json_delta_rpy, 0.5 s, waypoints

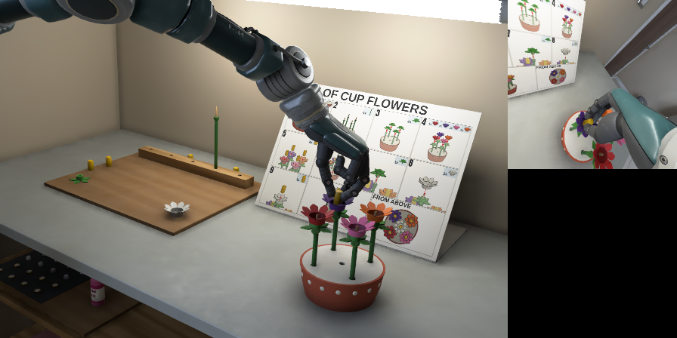R 248 -775 168, 1 2 -100, 23 -97 -1, 6, tips 15 36 124, 24 55 126, 6 57 125, -10 43 56, -22 42 51. Base. Camera -699 -898 543, 90 26 -34, 29 -96 3

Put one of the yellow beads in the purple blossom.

{"arm": {"position": {"x": 0.1, "y": -0.2, "z": -2.6}, "grip": 0.09, "thumb": {"thumb_x": -0.1, "thumb_y": -2.3, "thumb_z": 0.3}, "index": {"index_x": 0.2, "index_y": 1.5, "index_z": 0.0}, "middle": {"middle_x": 0.0, "middle_y": 1.0, "middle_z": 0.0}, "ring": {"ring_x": -0.3, "ring_y": -0.6, "ring_z": 0.3}, "little": {"little_x": 0.4, "little_y": 0.0, "little_z": -0.1}}}
